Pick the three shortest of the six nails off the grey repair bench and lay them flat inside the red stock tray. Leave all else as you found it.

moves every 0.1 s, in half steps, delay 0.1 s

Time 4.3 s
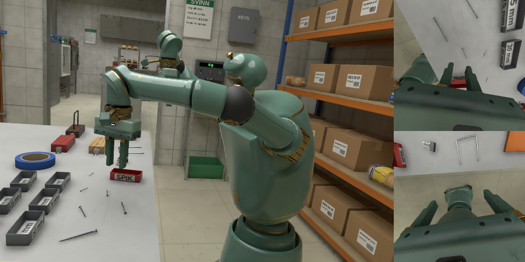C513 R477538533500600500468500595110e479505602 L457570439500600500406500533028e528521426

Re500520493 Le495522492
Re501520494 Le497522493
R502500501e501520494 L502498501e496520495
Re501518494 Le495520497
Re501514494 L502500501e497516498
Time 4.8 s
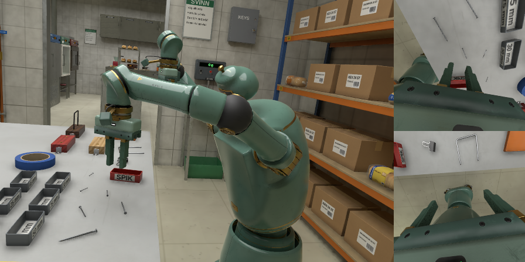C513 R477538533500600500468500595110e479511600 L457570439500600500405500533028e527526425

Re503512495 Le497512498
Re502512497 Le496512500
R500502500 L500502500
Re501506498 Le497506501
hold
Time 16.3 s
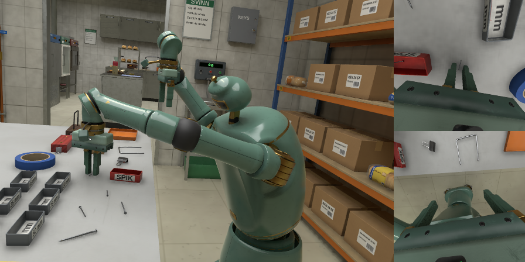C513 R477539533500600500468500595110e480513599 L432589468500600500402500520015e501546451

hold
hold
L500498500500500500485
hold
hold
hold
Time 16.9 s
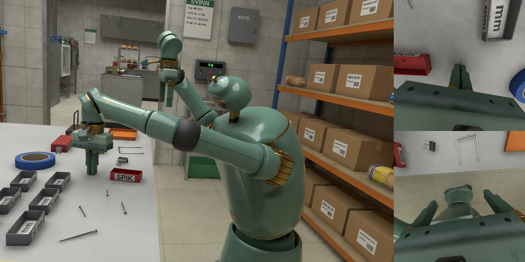C513 R477539533500600500468500595110e480513599 L432589467500600500402500520002e501546451

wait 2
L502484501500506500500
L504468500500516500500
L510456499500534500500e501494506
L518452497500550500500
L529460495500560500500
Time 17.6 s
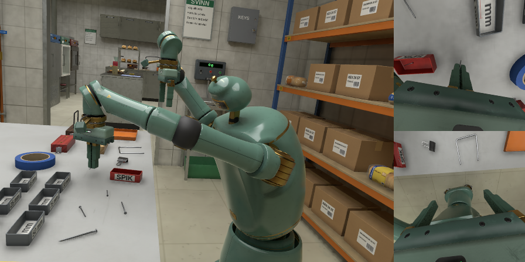C513 R477539533500600500468500595110e480513599 L433581467500600500409500542003e501544451

L541470495500562500500
L549484493500562500500
L553494491502562501500
L555502492501562498500
L554506493501560498500
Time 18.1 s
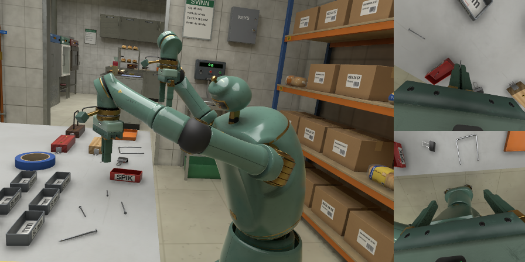C513 R477539533500600500468500595110e480513599 L445577465499600500446500584002e508544437

L545508495501552498500
L536510494501540498500
L525510497501530498500
L515508498501520498500
hold
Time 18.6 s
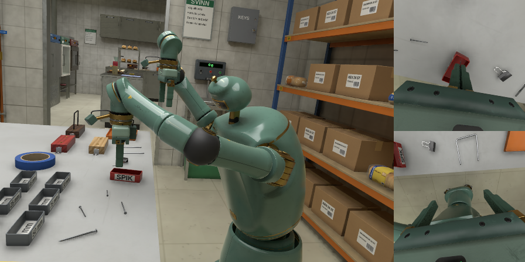C513 R477539533500600500468500595110e480513599 L453579465500600500478500598002e511548429

L504502500
hold
hold
L500510500499500502500
L500524500
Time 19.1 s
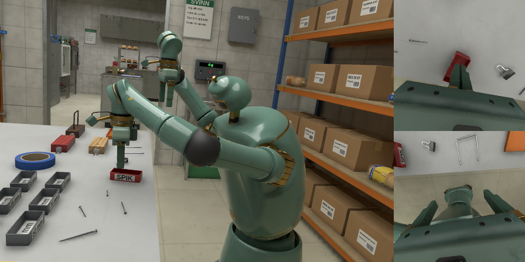C513 R477538533500600500468500595110e480513599 L454581465500600500479500598002e511548428

L502530501
L502530501
L502522501
L502514501
hold
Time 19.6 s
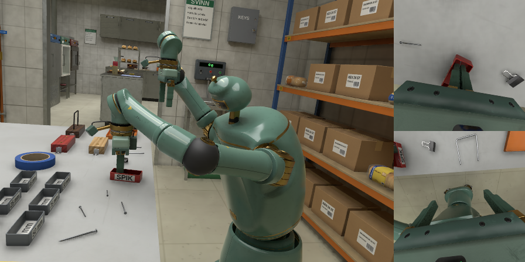C513 R477539533500600500468500595110e480513599 L454587465500600500479500598002e511553427

L502500501498500499510
L502498501498500499506
hold
hold
hold
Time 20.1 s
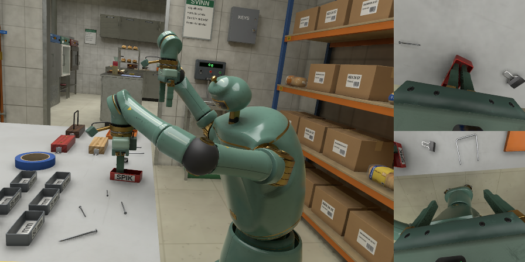C513 R477539533500600500468500595110e480513599 L454588465500600499479501598006e511553427

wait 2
L500464500502498501500
L501434498502492501500
L503434488499472502500
L503458473498450499500
L499478460500438500500
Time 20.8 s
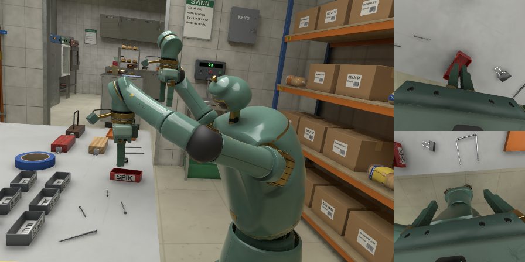C513 R477538533500600500468500595110e480513599 L454576462500600499460500592006e514543429

L501490453500436500516
L500496451500434500500e518492483
L500498451500434500500
L500502451500436500500
L502502452500436500500
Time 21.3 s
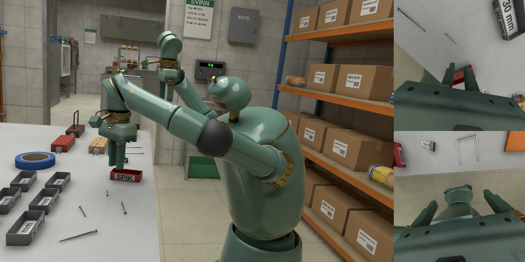C513 R477539533500600500468500595110e480513598 L454576449500600500415500553022e519539425

L501504453500436500500
L501510453500436500500
L500516455500436500500
L500524462500438500500
L501526472500446500500
